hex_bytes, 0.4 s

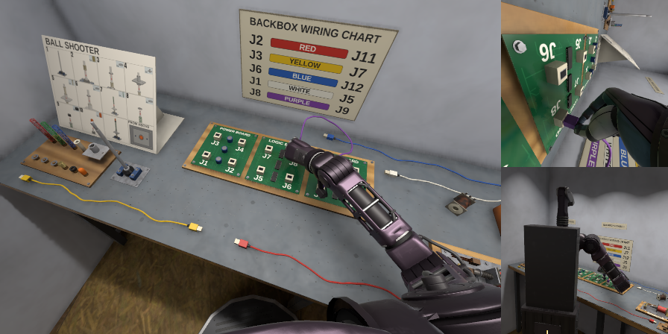R 144 536 456, 25 57 78, -95 -2 31, 0, tips 12 30 105, 14 46 105, 5 37 63, -9 34 56, -18 33 50. Base. Camera 1420, 0 81 59, 100 0 0

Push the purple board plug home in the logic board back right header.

8038047FA800800800E3480A75D7F77F18BA80C800800800800800800800800800800800800
